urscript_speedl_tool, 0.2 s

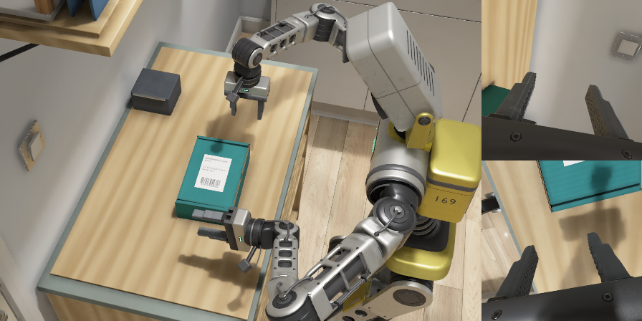R 17 1269 1199, 0 100 0, -98 0 22, 60. L -94 1290 860, -95 14 28, -13 -99 4, 60. Base. Camera 1452, 0 78 63, 100 0 0

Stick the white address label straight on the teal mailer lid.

halt
